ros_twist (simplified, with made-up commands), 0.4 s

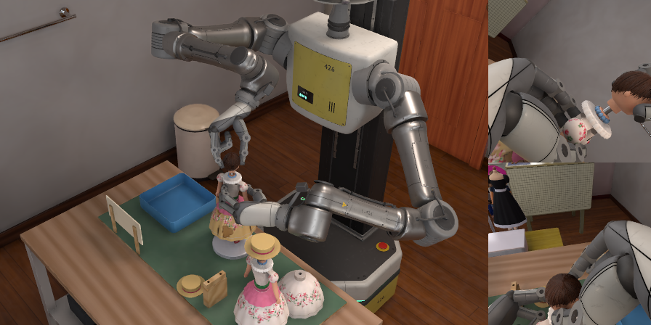R 603 108 292, 31 48 -82, 85 -52 1, 20, tips 14 24 134, 16 73 135, 7 48 68, -11 46 60. L 607 120 211, -29 -95 -7, -96 30 -1, 25, tips 15 -29 134, 26 -71 135, 7 -70 135, -11 -47 60. Base. Camera 1463 1016 1239, -56 -56 -61, -70 71 -1

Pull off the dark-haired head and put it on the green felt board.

right_twist: {linear: {x: 0.001, y: 0.001, z: 0.030}, angular: {x: 0.00, y: 0.00, z: 0.00}}
right_gripper: {position: 0.006}
right_thumb: {thumb_x: 0.000, thumb_y: 0.000, thumb_z: 0.000}
right_index: {index_x: 0.000, index_y: 0.000, index_z: 0.000}
right_middle: {middle_x: 0.000, middle_y: 0.000, middle_z: 0.000}
right_ring: {ring_x: 0.000, ring_y: 0.000, ring_z: 0.000}
left_twist: {linear: {x: 0.000, y: 0.000, z: 0.000}, angular: {x: 0.00, y: 0.00, z: 0.00}}
left_gripper: {position: 0.011}
left_thumb: {thumb_x: 0.000, thumb_y: 0.000, thumb_z: 0.000}
left_index: {index_x: 0.000, index_y: 0.000, index_z: 0.000}
left_middle: {middle_x: 0.000, middle_y: 0.000, middle_z: 0.000}
left_ring: {ring_x: 0.000, ring_y: 0.000, ring_z: 0.000}
cmd_vel: {linear: {x: 0.000, y: 0.000}, angular: {z: 0.000}}
